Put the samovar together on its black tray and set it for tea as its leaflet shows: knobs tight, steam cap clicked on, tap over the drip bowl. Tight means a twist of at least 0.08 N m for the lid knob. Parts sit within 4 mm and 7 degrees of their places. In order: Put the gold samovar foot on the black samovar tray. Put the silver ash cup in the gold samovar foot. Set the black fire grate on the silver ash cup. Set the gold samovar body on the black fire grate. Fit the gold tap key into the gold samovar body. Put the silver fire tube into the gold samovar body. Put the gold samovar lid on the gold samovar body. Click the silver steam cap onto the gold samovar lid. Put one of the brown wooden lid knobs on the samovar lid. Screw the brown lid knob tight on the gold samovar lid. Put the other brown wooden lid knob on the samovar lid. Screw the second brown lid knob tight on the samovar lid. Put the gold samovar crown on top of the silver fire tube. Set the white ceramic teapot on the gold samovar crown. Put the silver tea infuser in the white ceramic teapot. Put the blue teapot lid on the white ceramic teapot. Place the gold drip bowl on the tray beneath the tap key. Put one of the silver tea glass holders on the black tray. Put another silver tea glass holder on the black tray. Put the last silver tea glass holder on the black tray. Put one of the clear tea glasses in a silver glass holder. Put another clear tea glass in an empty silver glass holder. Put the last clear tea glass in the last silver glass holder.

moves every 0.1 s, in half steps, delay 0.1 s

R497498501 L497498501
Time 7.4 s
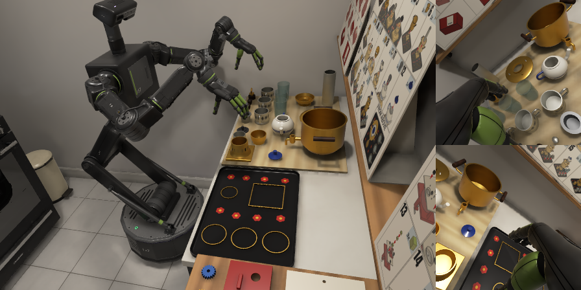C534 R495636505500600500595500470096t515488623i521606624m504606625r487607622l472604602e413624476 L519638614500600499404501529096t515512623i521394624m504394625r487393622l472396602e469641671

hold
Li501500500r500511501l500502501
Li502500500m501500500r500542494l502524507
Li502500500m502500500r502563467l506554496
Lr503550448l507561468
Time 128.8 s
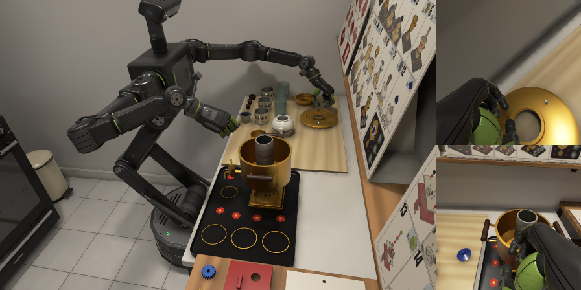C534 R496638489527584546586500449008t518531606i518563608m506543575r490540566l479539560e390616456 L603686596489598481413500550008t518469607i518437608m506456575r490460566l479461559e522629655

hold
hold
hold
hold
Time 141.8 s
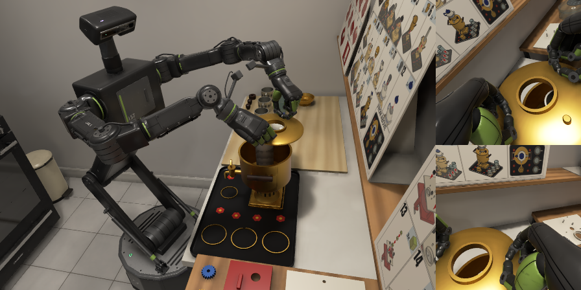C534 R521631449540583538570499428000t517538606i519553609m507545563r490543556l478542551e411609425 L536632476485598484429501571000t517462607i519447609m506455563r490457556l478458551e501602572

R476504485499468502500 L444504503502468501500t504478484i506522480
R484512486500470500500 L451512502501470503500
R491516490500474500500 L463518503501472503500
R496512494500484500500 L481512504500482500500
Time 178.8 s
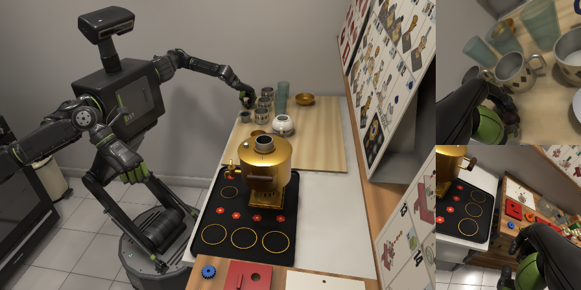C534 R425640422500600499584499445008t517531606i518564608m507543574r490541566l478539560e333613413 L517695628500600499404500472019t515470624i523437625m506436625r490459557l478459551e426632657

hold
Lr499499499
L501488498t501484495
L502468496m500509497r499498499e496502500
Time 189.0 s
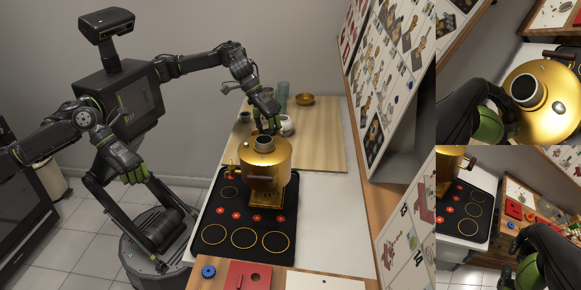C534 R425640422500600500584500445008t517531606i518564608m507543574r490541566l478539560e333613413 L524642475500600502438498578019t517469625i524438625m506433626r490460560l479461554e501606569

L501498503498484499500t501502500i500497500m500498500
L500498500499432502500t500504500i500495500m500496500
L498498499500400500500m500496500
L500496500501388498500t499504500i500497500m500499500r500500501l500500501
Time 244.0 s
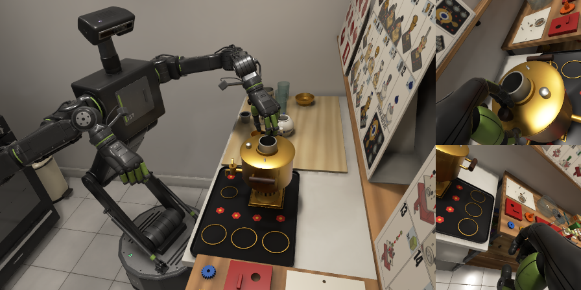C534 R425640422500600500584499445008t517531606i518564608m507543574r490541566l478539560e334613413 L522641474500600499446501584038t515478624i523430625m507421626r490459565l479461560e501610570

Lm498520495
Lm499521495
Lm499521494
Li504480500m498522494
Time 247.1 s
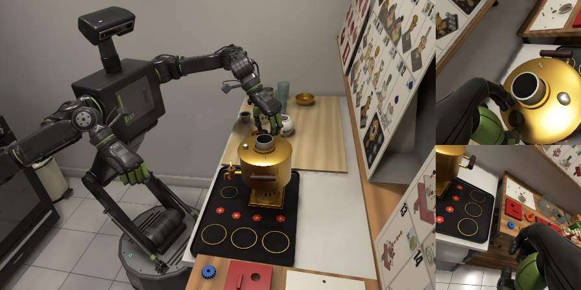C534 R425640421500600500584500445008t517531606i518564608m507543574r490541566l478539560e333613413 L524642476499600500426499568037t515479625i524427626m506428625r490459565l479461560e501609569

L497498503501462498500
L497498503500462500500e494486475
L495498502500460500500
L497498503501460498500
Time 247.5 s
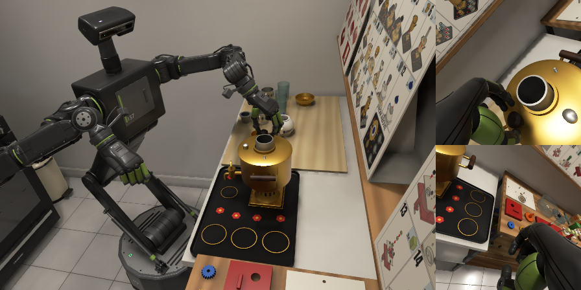C534 R425640421500600500584500445008t517531606i518564608m507543574r490541566l478539560e333613413 L524642476499600500408499540037t515479625i524427626m506428625r490459565l479461560e500606562

L495498502501462498500
L495498502500462500500
L497498503500460500500
L494498504500460500500
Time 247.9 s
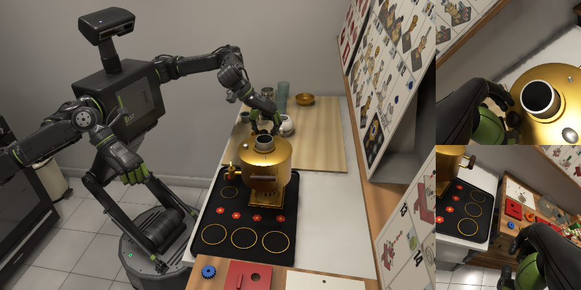C534 R425640421500600500584500445008t517531606i518564608m507543574r490541566l478539560e334613413 L523642476500600500401500515037t515479625i524427626m506428625r490459565l479461560e498605557

L494496504500462500500
L495496502500464500500e486490463
L497498503500476500500
hold
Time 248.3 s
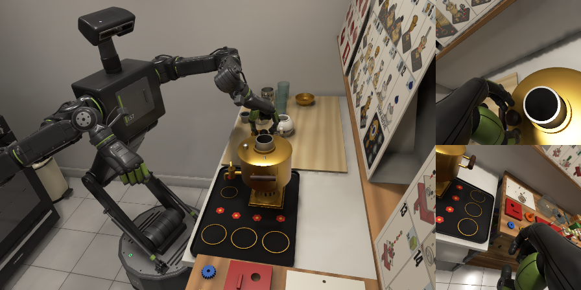C534 R425640421500600500584500445008t517531606i518564608m507543574r490541566l478539560e334613413 L522642476499600499401499484037t515479625i524427626m506428625r490459565l479461560e495604549

hold
L499498502
L499498502t500497500i499503500m500503500
Lt500494499i499503499m500503499
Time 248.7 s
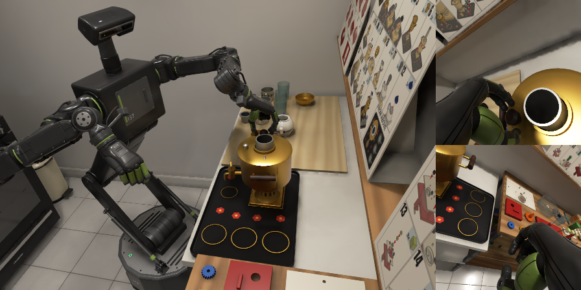C534 R425640421500600500584500445008t517531606i518564608m507543574r490541566l478539560e333613413 L522642476499600499402499482037t515479625i524427626m506428625r490459565l479461560e495604549

L500500500t500496500i500504500m500504500
Lt500496500i500505500m500505500
Lt500497500
Lt500496500i500505500m500505500
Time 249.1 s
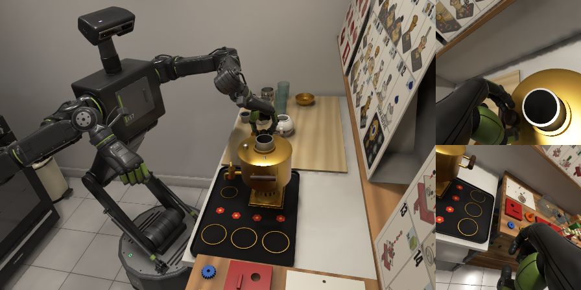C534 R425640421500600500584500445008t517531606i518564608m507543574r490541566l478539560e333613413 L522642476499600499402499483027t515474624i524432625m506433625r490459565l479461560e495604549

Lt500496500i500505500m500501500
Lt500501500i500505500
Lt500497499i500502499m500503499
Lt501488497i499505498m500507497r500500498l500500498
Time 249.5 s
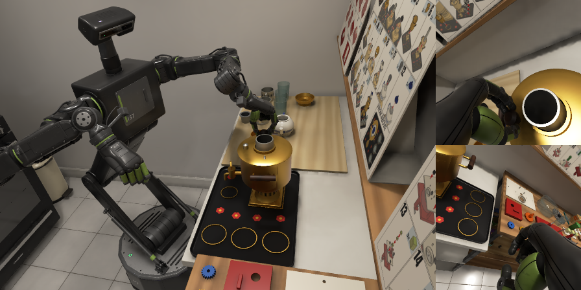C534 R425640421500600500584500445008t517531606i518564608m507543574r490541566l478539560e333613413 L522642476499600499402499483021t515472624i524437625m506436625r490459565l479461559e495604549

Lt501483495i499507497m500509496r500500497l501500497
Lm500508497
Lr500500497l501499497
Lm499508497r500500497
Lt501484495i498507498m499509497l500500498
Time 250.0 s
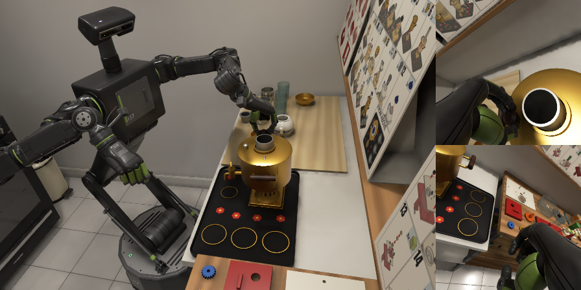C534 R425640421500600500584500445008t517531606i518564608m507543574r490541566l478539560e333613413 L522642476499600499402499483019t515470624i524437625m506436625r490459561l479460555e495604549

Lr500500497l500500498
hold
L500496504500502500500i499508498r500499497l500499498
L500496504500520500500
L498498504500542500500
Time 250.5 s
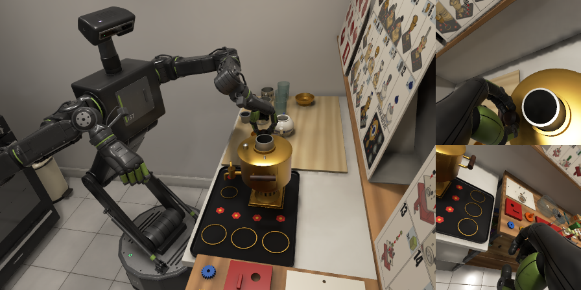C534 R425640421500600500584500445008t517531606i518564608m507543574r490541566l478539560e333613413 L522642476499600500401499485019t515470624i524437625m506436625r490459558l479460553e496604550

L498498504500554500500r499499499l500499499
L498498504500556500500t499482494i498509497m500509496
L498498504497542501500t497479493i498511496m501509496r499499499l500499499
L499498502500496500500t495479493r500499499
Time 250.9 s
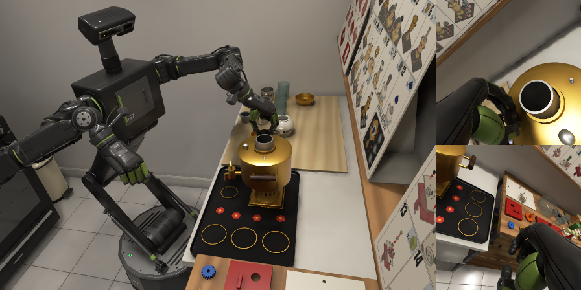C534 R425640422500600500584500445008t517531606i518564608m507543574r490541566l478539560e333613413 L522642476500600500402500522018t520470624i523436625m505437625r490458556l478458552e499606559

hold
Lt494479493
hold
hold
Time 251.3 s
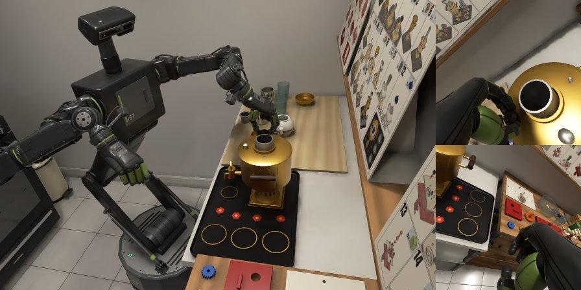C534 R425640421500600500584500445008t517531606i518564608m507543574r490541566l478539560e333613413 L522642476500600501401500516018t518470624i523437625m506436625r490457556l478458551e498606557

hold
L501498503
L501498503500502500500
L503498503t494479493m499510496
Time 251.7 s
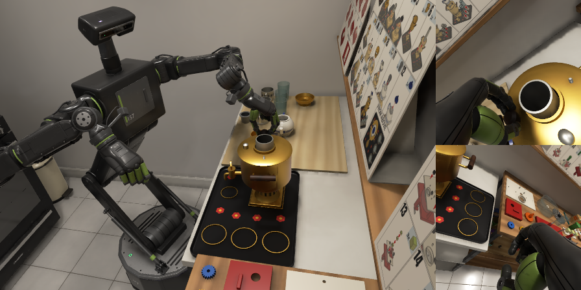C534 R425640421500600500584500445008t517531606i518564608m507543574r490541566l478539560e333613413 L522642476500600501401500517018t518470624i523437625m506436625r490457556l478458551e498606557

L503498503500502500500
L503498503500502500500
hold
hold
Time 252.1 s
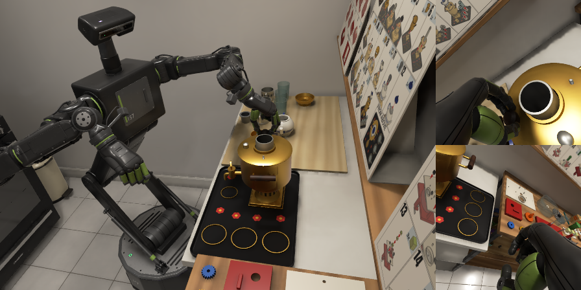C534 R425640421500600500584500445008t517531606i518564608m507543574r490541566l478539560e333613413 L523642476500600501402500517018t517470624i523437625m505436625r490457556l478458551e498606557

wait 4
L500500504t494480492i499510497m501511496
hold
hold
hold
L502498501
L502498501500490500500
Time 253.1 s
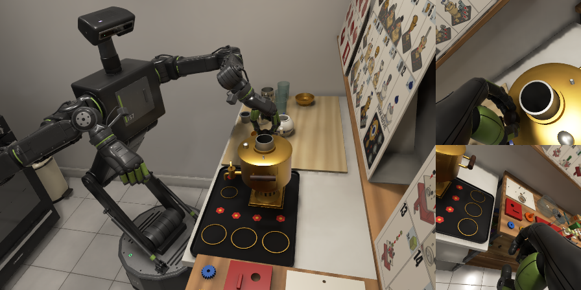C534 R425640421500600500584500445008t517531606i518564608m507543574r490541566l478539560e334613413 L523642476500600501401500517019t516470624i524438625m506436625r490457556l478458551e498606557

L499498502498480499500t495484495i499507498m500508497
L498498504498486499500t499495499i500502500m500503499
L498498504500496500500t502501500i500498500m500499500
Lt502503500i500496500m500498500
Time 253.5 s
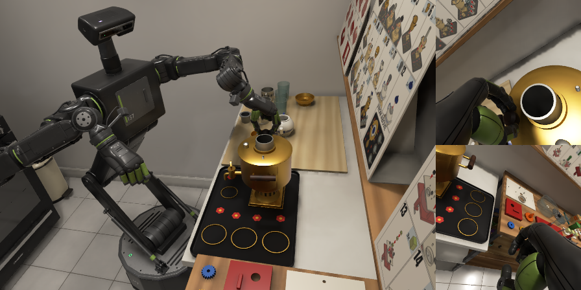C534 R425640421500600500584500445008t517531606i518564608m507543574r490541566l478539560e334613413 L523642476500600500400500508020t515471624i524437625m507435625r490457556l478458551e498606554

Lt501505500i500495500m500496500
Lt500507500i500492500m500493499r500500503l501502502
Lt499505500i500494500r500501504l500501503
Lm500497500r500502507l501502505
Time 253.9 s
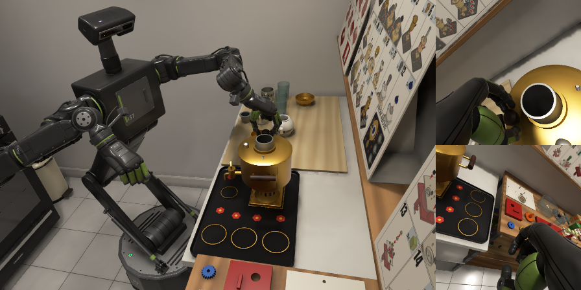C534 R425640421500600500584500445008t517531606i518564608m507543574r490541566l478539560e333613413 L523642476500600501400500508033t516477624i524430625m507429625r490458557l479459552e498606554

Lr500501504l500501503
Lr500499504
Lr500500502l500500502
Lr500500502
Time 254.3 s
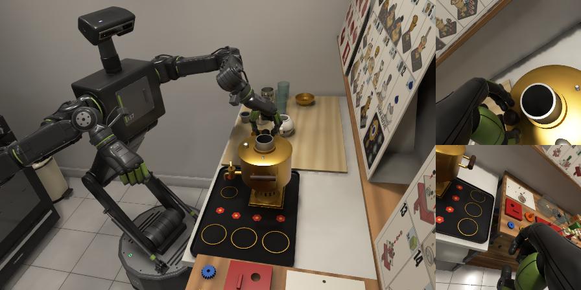C534 R425640421500600500584500445008t517531606i518564608m507543574r490541566l478539560e333613413 L523642476500600501400500508036t515479624i524428625m507428625r490459564l478460557e498606554

hold
L498494504r500501501l500500502
L500478504r500501501
L499462513r500501501
L498474549e510486542
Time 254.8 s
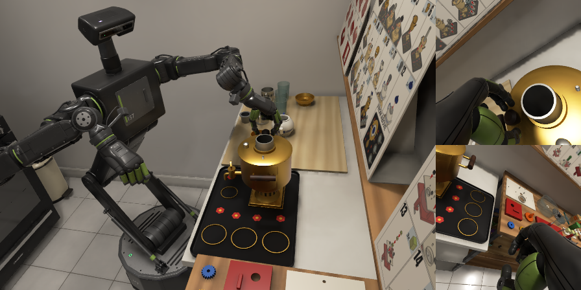C534 R425640421500600500584500445008t517531606i518564608m507543574r490541566l478539560e333613413 L523640476500600500400500508036t515479624i524428625m507428625r490460565l478460559e497604555

L498500589500502500500t500503500i500497500m500498500e521502581
L498518608e521514606
L497524610499502502500
L497526610499504502500
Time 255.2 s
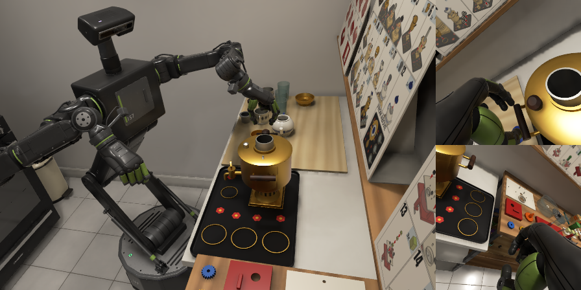C534 R425640422500600500584500445008t517531606i518564608m507543574r490541566l478539560e333613413 L523639491501600500400501509040t515481624i524426625m507426625r490460566l478460559e501605569

L496526608
L496526608502504501500
L496526608502504501500
L497526610e469514613
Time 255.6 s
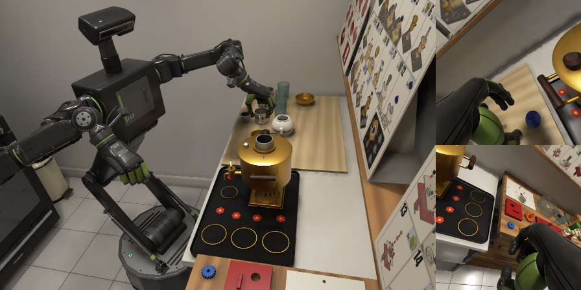C534 R425640422500600500584500445008t517531606i518564608m507543574r490541566l478539560e333613413 L522646517500600500401500512041t515481624i524425625m507426625r490460566l478460559e499611599

L497526610499502502500
L498524608499504502500
L496524608
L497526606502502501500
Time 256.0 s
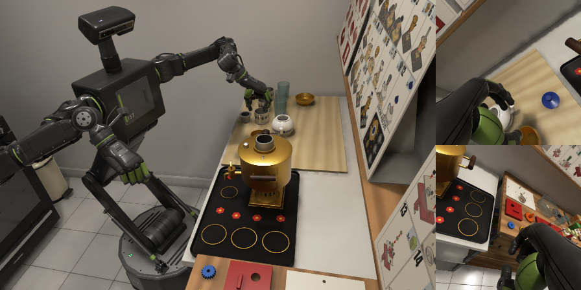C534 R425640422500600500584500445008t517531606i518564608m507543574r490541566l478539560e333613413 L522652540500600499401500514041t515481624i524425625m507426625r490460566l478460559e489614623

L497526606502504501500
L496526608500504500500
L496524608
L496524608500502500500
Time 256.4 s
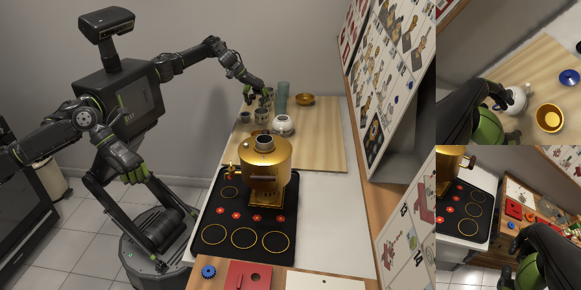C534 R425640422500600500584500445008t517531606i518564608m507543574r490541566l478539560e333613413 L522658563500600500401500516041t515481624i524425625m507426625r490460566l478460559e470616643

L495526605500504500500e401502561
L497526606500504500500e401502550
L497526606e403502540
L498524604500502500500e409500532
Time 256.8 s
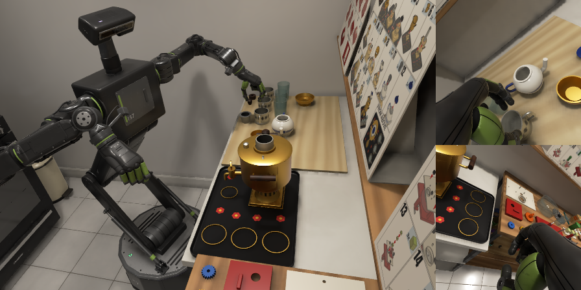C534 R425640422500600500584500445008t517531606i518564608m507543574r490541566l478539560e334613413 L521663584500600500402500519041t515481624i524425625m507426625r490460566l478460559e454616652

L497526606499504502500
L499526607
L499528607500502500500
L498526604500504500500e447502507
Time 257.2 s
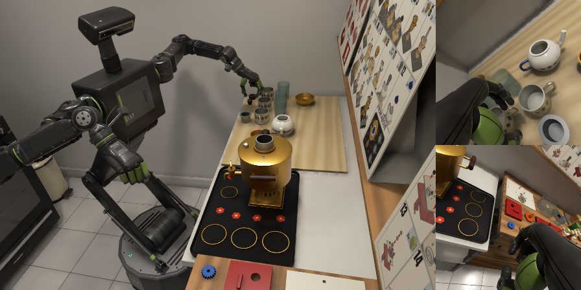C534 R425640422500600500584499445008t517531606i518564608m507543574r490541566l478539560e334613413 L521670610500600500402500521041t515481624i524425625m507426625r490460566l478460559e433615658

L498526604500504500500
L499526605
L499530600500502500500
L498534578500504500500
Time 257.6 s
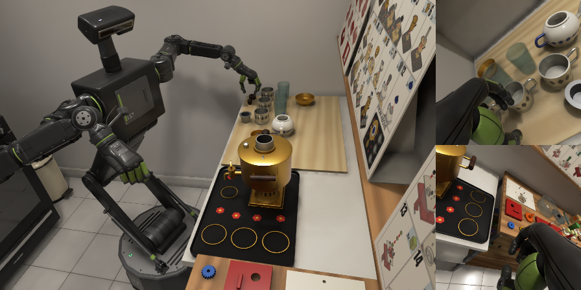C534 R425640422500600499584499445008t517531606i518564608m507543574r490541566l478539560e333612413 L520675630500600499403500523041t515481624i524425625m507426625r490460566l478460559e426615658

L498534549e496516500
L499520522e498516499
L500506504503500499500e500506500
hold
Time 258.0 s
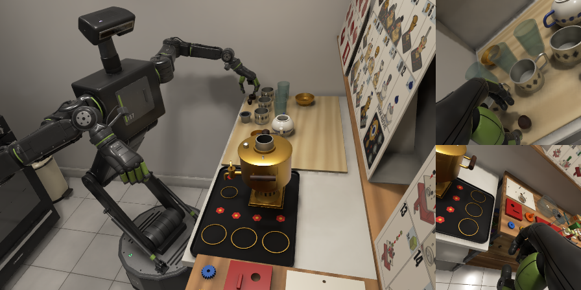C534 R425640422500600500584500445008t517531606i518564608m507543574r490541566l478539560e333613413 L520682642500600499403500524041t515481624i524425625m507426625r490460566l478460559e424618658

hold
hold
hold
L502498496
L501498494
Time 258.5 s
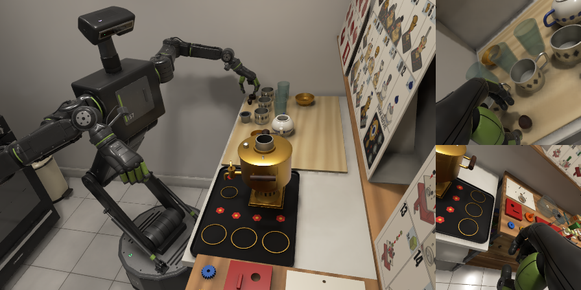C534 R425640422500600499584499445008t517531606i518564608m507543574r490541566l478539560e333613413 L520682642500600500403500524041t515481624i524425625m507426625r490460566l478460559e424618658

L501498494
hold
hold
L500516500
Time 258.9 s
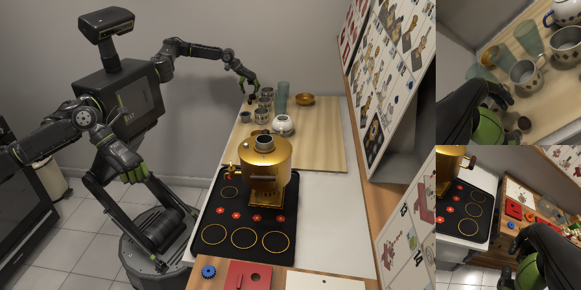C534 R425640422500600499584499445008t517531606i518564608m507543574r490541566l478539560e333613413 L520682641500600500403500524041t515481624i524425625m507426625r490460566l478460559e424618658

L500534500
L500546500
L500550500498500499500
L500540500
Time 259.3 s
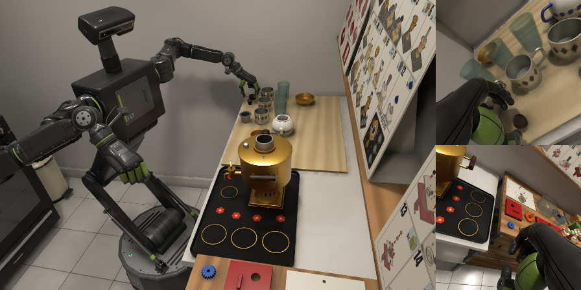C534 R425640422500600499584499445008t517531606i518564608m507543574r490541566l478539560e333613413 L520690642500600500403500524041t515481624i524425625m507426625r490460566l478460559e426619658

L501526498
L499512497
hold
hold
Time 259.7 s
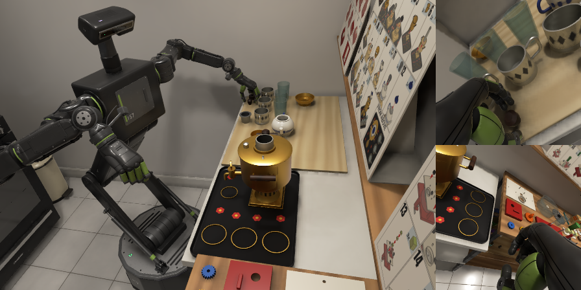C534 R425640422500600499584499445008t517531606i518564608m507543574r490541566l478539560e333613413 L520695642500600499403500524041t515481624i524425625m507426625r490460566l478460559e427620658

L501500498t500495500i499504500m500505500
hold
Li500504500m500505500
Lt500497500i500504500m500505500
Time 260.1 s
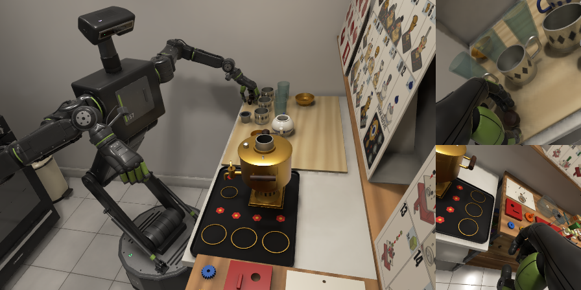C534 R425640422500600499584499445008t517531606i518564608m507543574r490541566l478539560e333613413 L520695642500600499403500524033t515477624i523429625m507430625r490460566l478460559e427620658

Lt500497500i500504500m500505500
Li500504500m500505500
Lt500497500i500504500m500505500
Lt500497500i500504500m500505500
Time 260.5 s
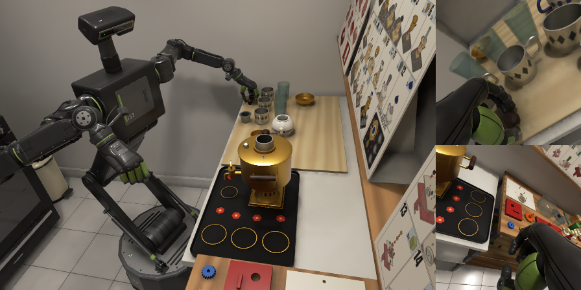C534 R425640422500600499584499445008t517531606i518564608m507543574r490541566l478539560e333613413 L520695642500600499403501524025t515474624i524434625m507436626r490460566l478460559e427620658

Lt500502500i500504500m500500499
Li500504500m500500499
Li500504500
Li500504500
